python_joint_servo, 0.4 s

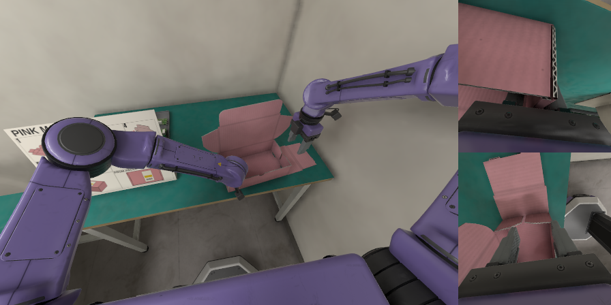R joints 152 29 5 105 -19 -62 -68, 490 -330 949, 0 0 -100, -99 -16 0, 56. L joints 106 -1 56 99 -89 -77 140, 485 -46 828, 52 8 -85, -16 99 0, 31. Torso joints 712. Base. Head -9 52. Camera 125 -12 1422, 61 -10 -79, -16 -99 0
right.servo_j([2.662, 0.499, 0.090, 1.825, -0.328, -1.082, -1.190])
right.gripper.move(0.056)
left.servo_j([1.854, -0.025, 0.981, 1.724, -1.560, -1.351, 2.440])
left.gripper.move(0.031)
torso.move(0.712)
base.move(0.000, 0.000, 0.000)
head.move(-0.160, 0.902)

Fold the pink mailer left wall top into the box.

right.servo_j([2.672, 0.463, 0.076, 1.828, -0.285, -1.072, -1.101])
right.gripper.move(0.020)
left.servo_j([1.848, -0.031, 0.977, 1.718, -1.565, -1.349, 2.444])
left.gripper.move(0.000)
